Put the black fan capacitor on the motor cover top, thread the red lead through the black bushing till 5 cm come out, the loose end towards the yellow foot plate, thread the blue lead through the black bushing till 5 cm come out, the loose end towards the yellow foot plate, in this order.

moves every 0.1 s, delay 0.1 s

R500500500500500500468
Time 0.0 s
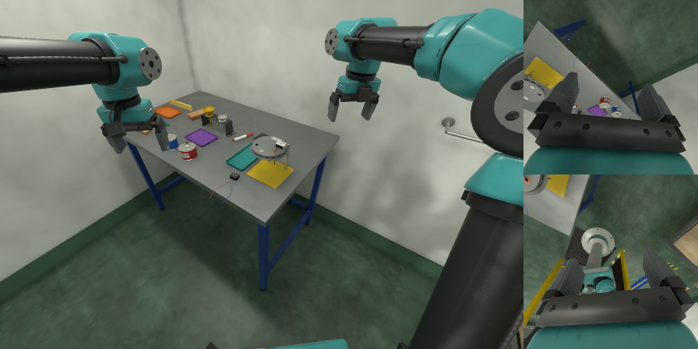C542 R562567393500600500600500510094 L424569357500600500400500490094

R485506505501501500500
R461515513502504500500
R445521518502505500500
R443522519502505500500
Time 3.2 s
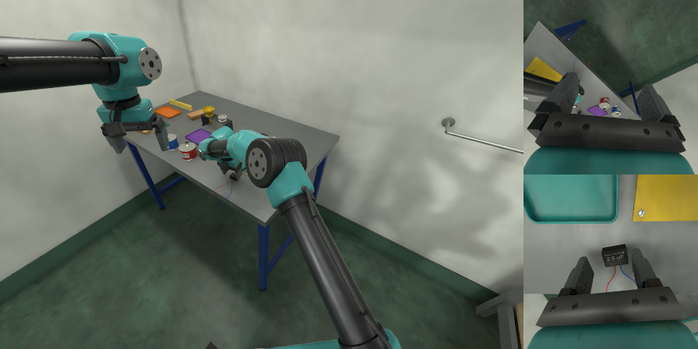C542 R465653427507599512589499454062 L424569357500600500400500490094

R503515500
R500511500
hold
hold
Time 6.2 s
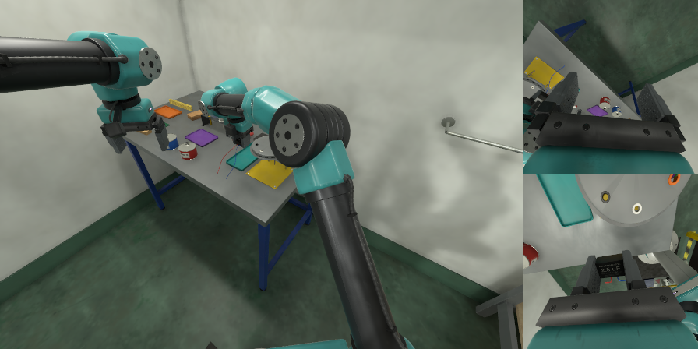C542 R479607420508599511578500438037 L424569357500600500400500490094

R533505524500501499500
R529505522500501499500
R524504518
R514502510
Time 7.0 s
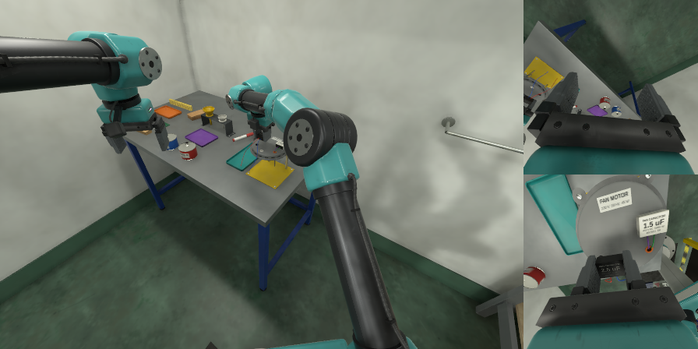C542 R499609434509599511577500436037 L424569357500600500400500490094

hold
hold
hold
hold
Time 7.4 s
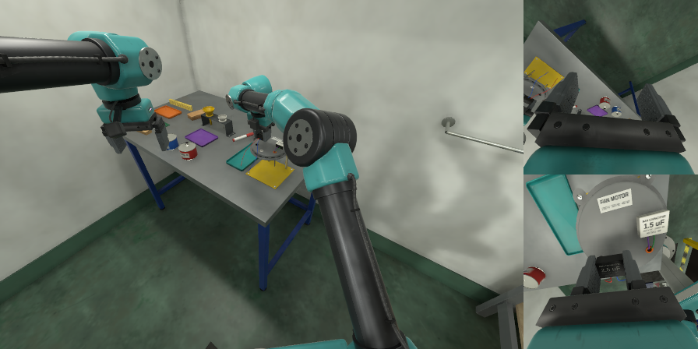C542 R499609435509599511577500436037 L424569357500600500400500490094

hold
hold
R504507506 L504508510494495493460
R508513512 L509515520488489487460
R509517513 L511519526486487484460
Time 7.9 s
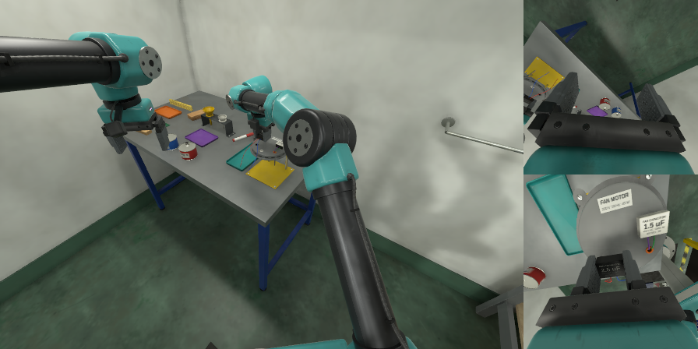C542 R499610436509599511577500436037 L425570359504600497401504487090

R507513509 L511517524486487484460
R504512506 L511517524486488484460
R502509503500500500510 L511516524487488484460
L510516525487487484466
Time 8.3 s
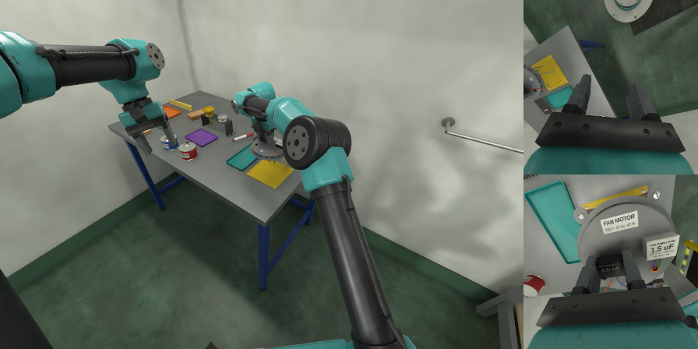C542 R503617440509599511577500436037 L430578369530593480408522466054

R500501500 L510516525487488484500
L509514522488489486500
L507510517491491489500
L504506510495495493500
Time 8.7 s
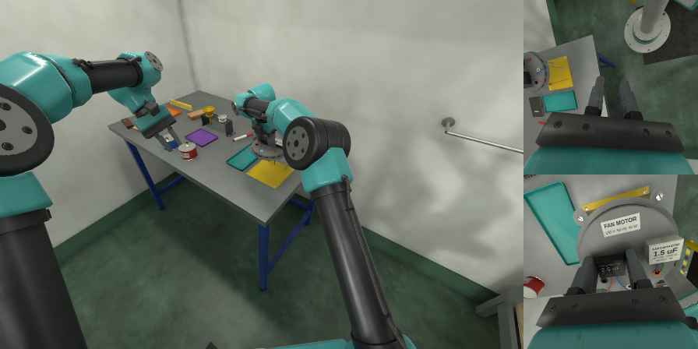C542 R503618440509599511577500436047 L434584380554579471423533446020

L501503504
hold
L500500500500500500500
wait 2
R497488498498500502500 L510509515494494493500
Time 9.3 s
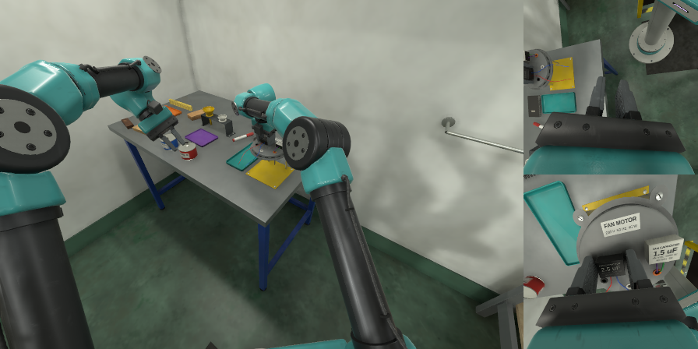C542 R503618440509599511577500436047 L435586382560574469427535441020

R492478494495501504493 L520518531488489486500
R479483486488501510500 L524523538485487483500
R467495477481501516500 L523521537485486483500
R460503474479502518500 L523522539485486482500
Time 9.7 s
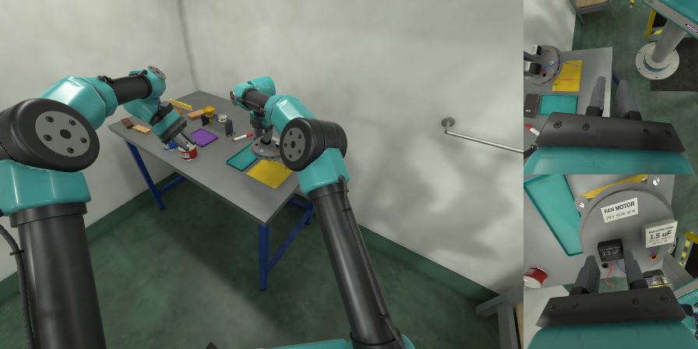C542 R498611437502600502576500435040 L442592393575559469441536428020

R461505474480502517500 L522521538486486482500
R466506477482501515500 L522522539485486482500
R473506481485501513500 L522522539485486482500
R485504489491501508500 L521521539486486483500
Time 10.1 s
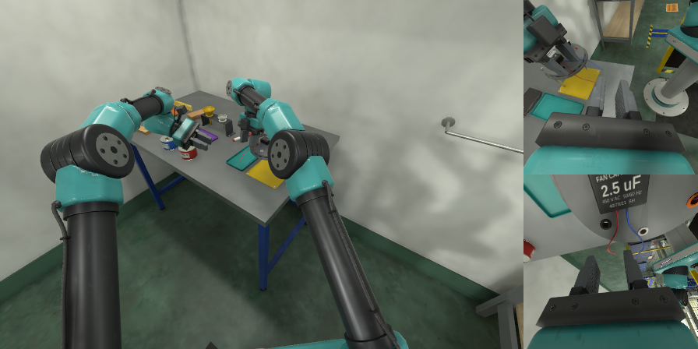C542 R482613426477594474575500434040 L451601409592531476466530411020

R494502496 L521520540486486483500
L521521540485486482500
L520521539485486482500
L517519534487488485500
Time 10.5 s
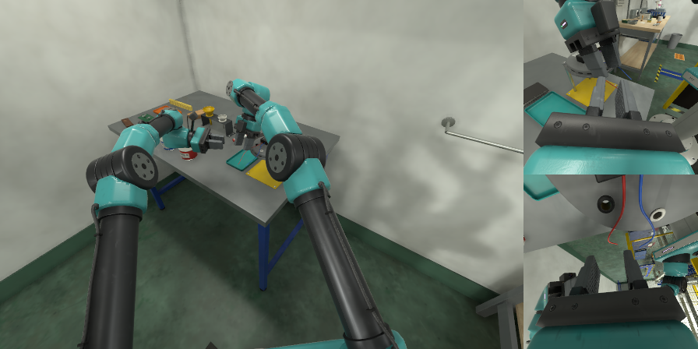C542 R478614423471590468574500433040 L461610426600503491491515402020

L513515528490490488500
L507509517494493493500
L502503507498497497500
L500500502
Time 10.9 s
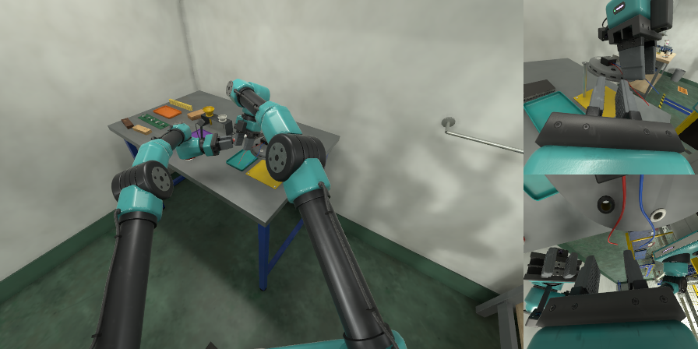C542 R478614423471590467574500433040 L466616437599485505505500400020

hold
hold
R500505499500499500472
R499510498500498500500
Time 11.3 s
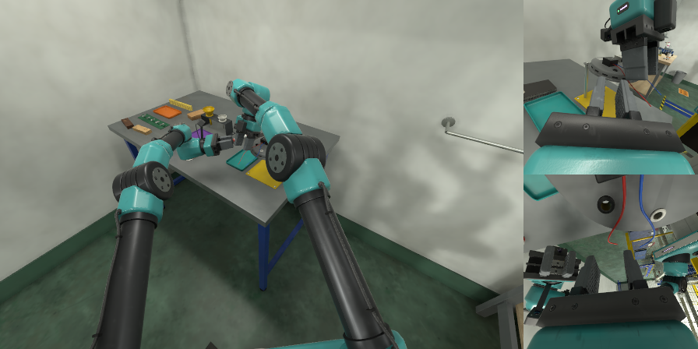C542 R478614423471590467574500433040 L466616438599485506506500400020

R499512498500498500500
R500512498500498500500
R500512499
R500510500
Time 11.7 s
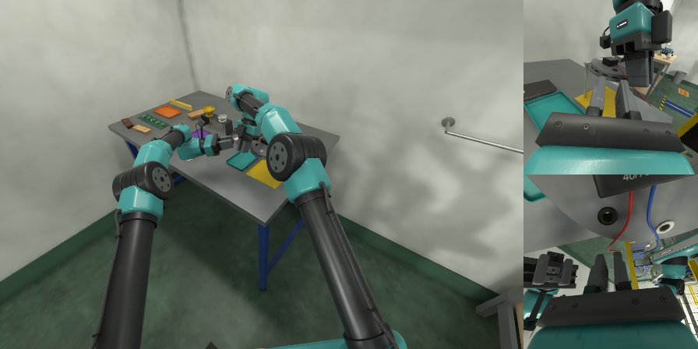C542 R478619422472590466576500435012 L466616438599485506506500400020

R500506500
hold
hold
R500500500500500500488
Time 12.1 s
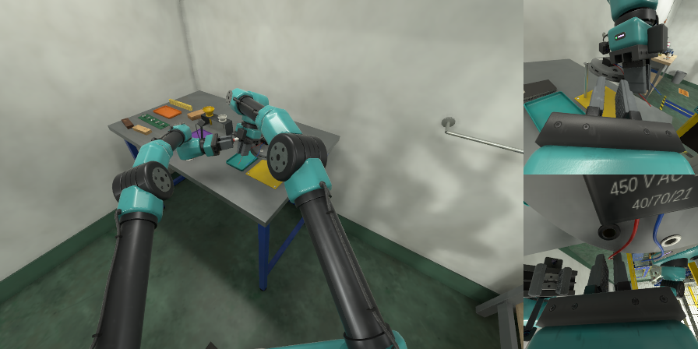C542 R478622422472590466577500436012 L466616438599485506506500400020

hold
hold
hold
hold
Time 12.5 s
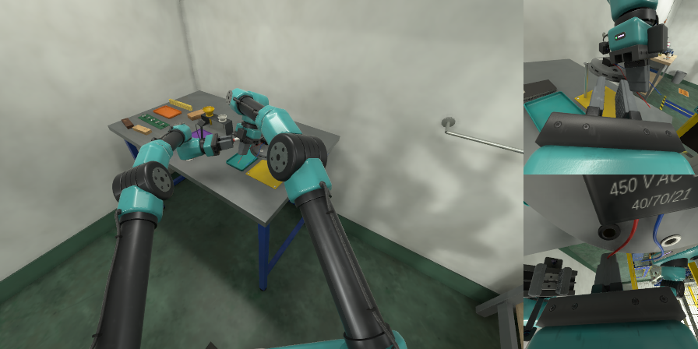C542 R478622422472590466577500436000 L466616438599485506506500400020

hold
R503487503504499498500
R507474507508498496500
R510469509512497493500
R512475512515496491500
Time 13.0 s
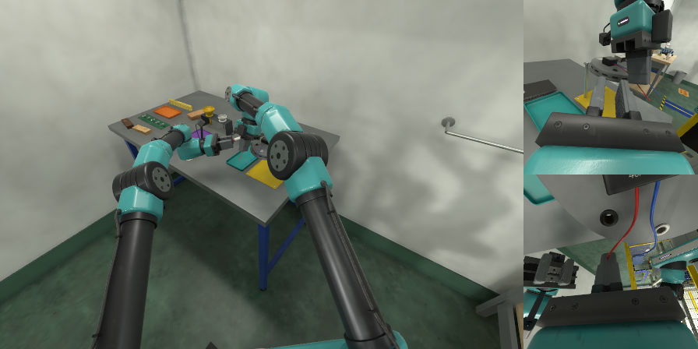C542 R479616424475592471577502437000 L466616438599485506506500400020

R514479514519494490500
R516485515521494489500
R517490516522494488500
R518496518522494488500
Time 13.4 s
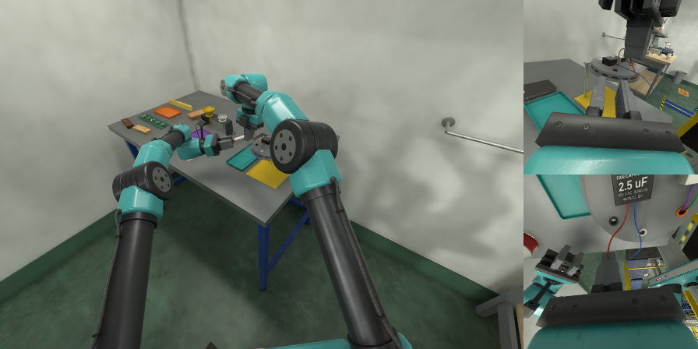C542 R485607429490599495582506444000 L466616438599485506506500400020

R516500516519495490500
R512501512516496492500
R507501507510497495500
R503501503
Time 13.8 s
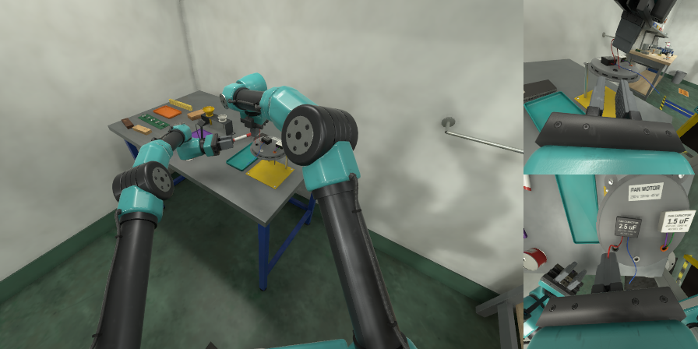C542 R492606436504597523587507452000 L466616438599485506506500400020

hold
hold
hold
R502501501
R503503502
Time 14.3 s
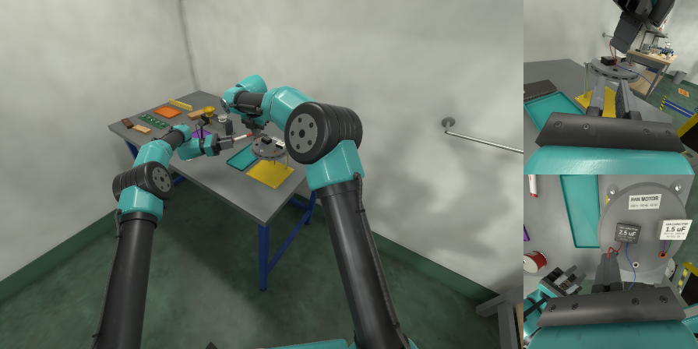C542 R493606437506596527588508453000 L466616438599485506506500400020

R502505501
R500506500 L501501499
R499507499499500500500 L505509497
R499510498497500500500 L508517494
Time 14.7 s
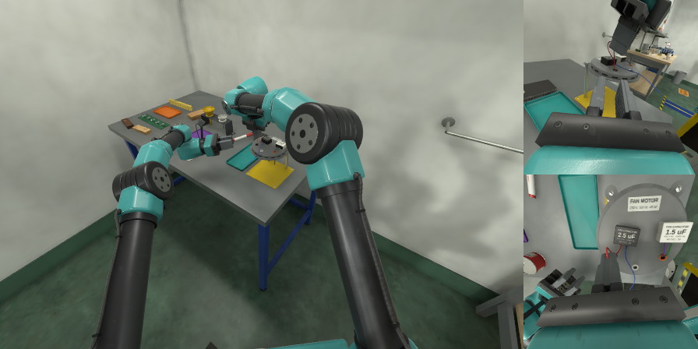C542 R494608437506596527588508453000 L467616438599485506506500400020

R498511497496499501500 L510521493
R498512497495499501500 L510521493
R498513496493499500500 L511521493
R498512496492499500500 L510521493
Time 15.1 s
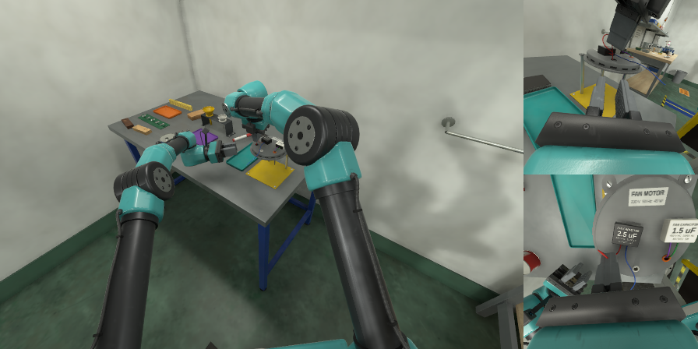C542 R493613436505598521588506454000 L470625435599484506506500400020

R498510497493498501500 L509518494
R498509497494499501500 L507515495
L504508497
R500502499499500500500
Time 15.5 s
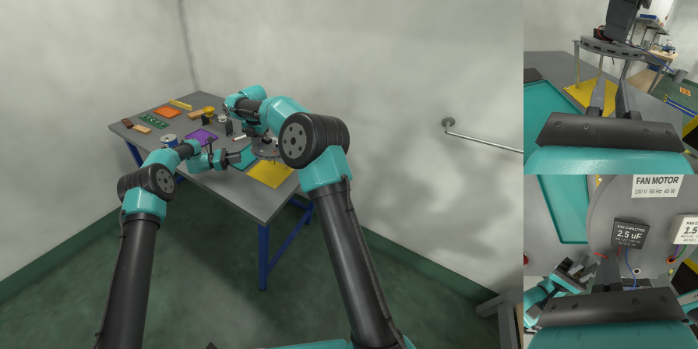C542 R492617435504599511589502455000 L474632432599484506506500400020

L500500500
hold
hold
L514497500
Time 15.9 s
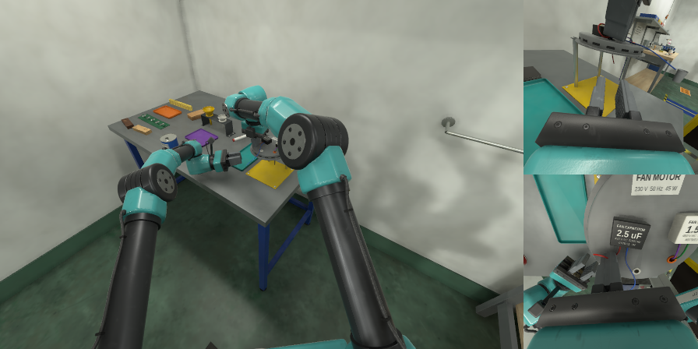C542 R492618434504599510589501455000 L475633432599484506506500400020

L528495500
L532494500
L527495501
L526495501
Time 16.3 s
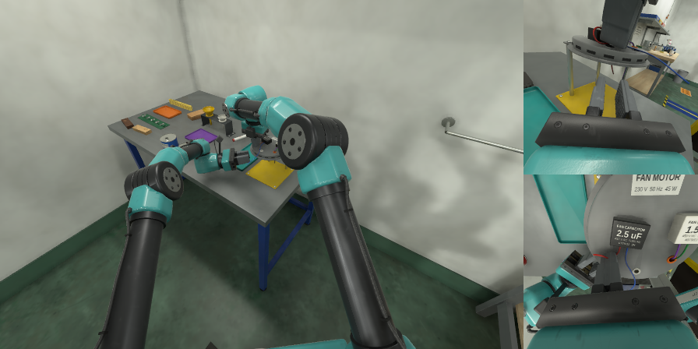C542 R492618434504599510589501455000 L484632432599484506506500400020

L523496501
L519497501
L515497501
L508498501
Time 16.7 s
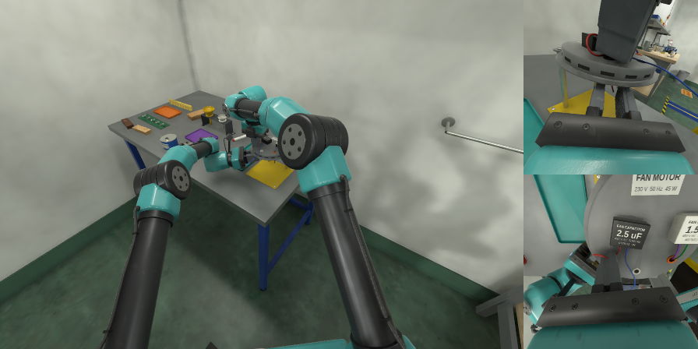C542 R492618434504599510589501455000 L494630433599485506506500400020

L503499500
hold
hold
L500500500500500500480
hold
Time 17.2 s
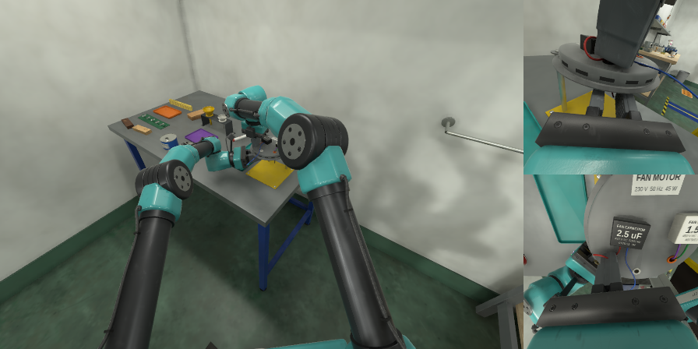C542 R492618434504599510589501455000 L496629433599484506506500400020

hold
hold
hold
hold
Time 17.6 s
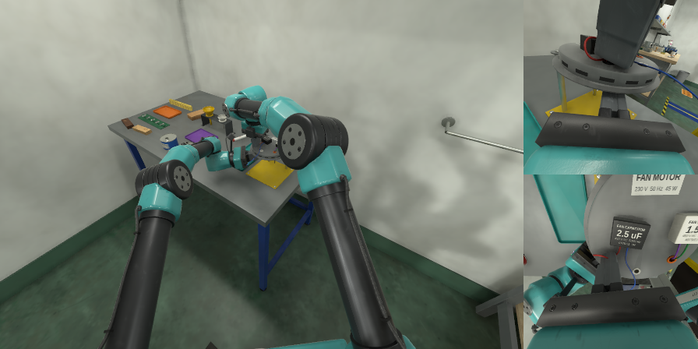C542 R492618434504599510589501455000 L496629433599484506506500400000

hold
hold
R500500500500500500512
hold
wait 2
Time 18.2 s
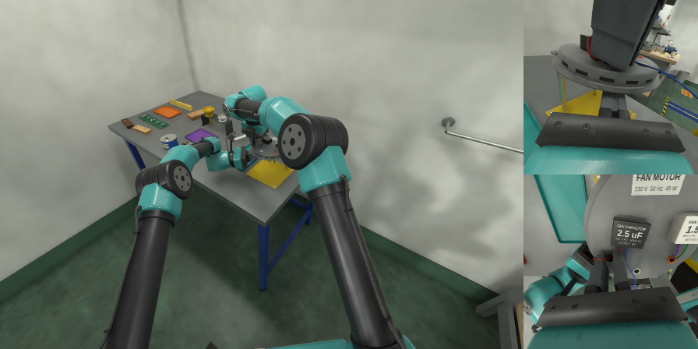C542 R492618434504599510589501455012 L496629433599484506506500400000

R497496496499500500500
R494490487498500501500
R493488480494502504528 L498503502499500502500
R496491477486506509500 L495508505499500507500
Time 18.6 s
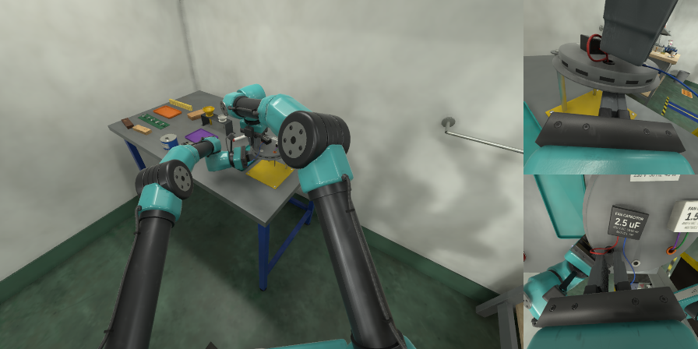C542 R491616432503600509589501455012 L496629433599484506506500400000

R499496477480508513500 L492512507500500510500
R500497477477508515500 L491513507500500510500
R500498478476508515500 L490514506499500510500
R501498479476509515500 L490514505499500510500
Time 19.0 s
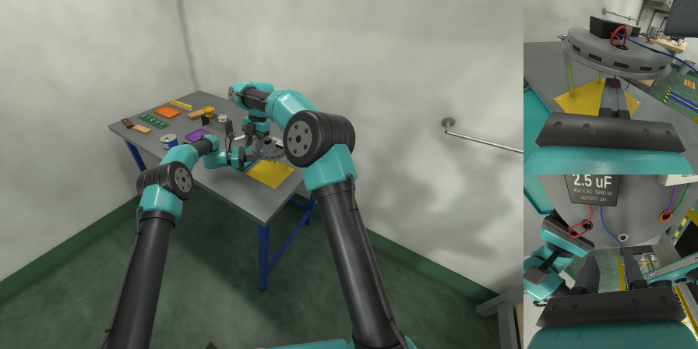C542 R490613421483596480583503444040 L492634436600498506506500400000

R500497481478509515500 L489514503500500511500
R501497484481507513500 L488515502499500511500
R501497489486505509500 L489514502499500510500
R500499495 L491513502500500508500
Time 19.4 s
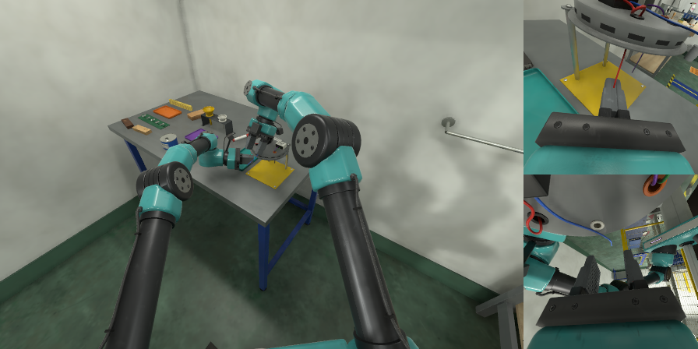C542 R490612413461581457576501435040 L487641437599514506506500400000

R500500498 L494509501500500505500
hold
L499501500500500501500
hold
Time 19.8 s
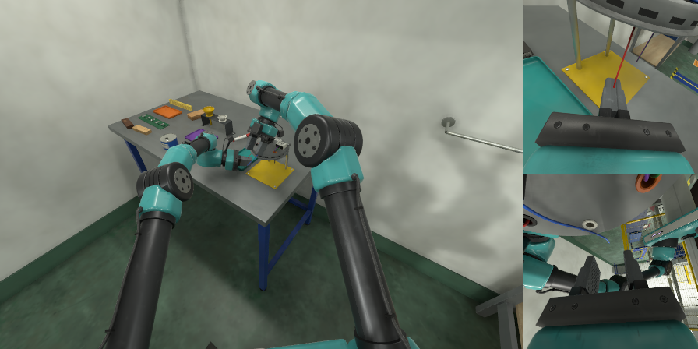C542 R490612412459579454575500434040 L485644437598520506506500400000

hold
hold
L500500500500500500520
hold
hold
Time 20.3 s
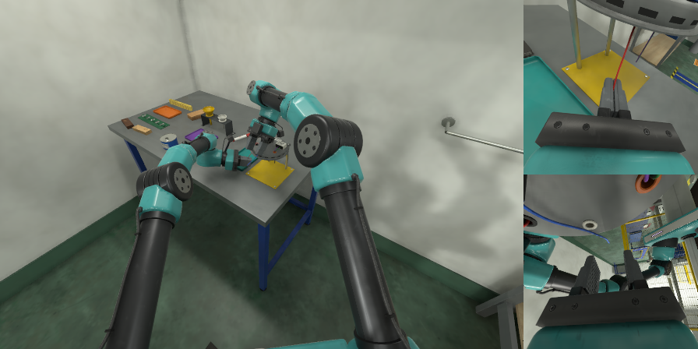C542 R490612412459579454575500434040 L485644437598521506506500400000

hold
hold
hold
L492497500500500498500
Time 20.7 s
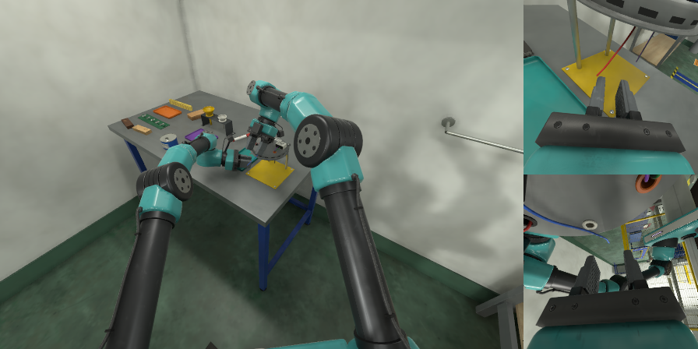C542 R490612412459579454575500434040 L485644437598521506506500400020

L478491499500500495500
L470482499501500492500
L473472500501500489500
L478464501501500486500
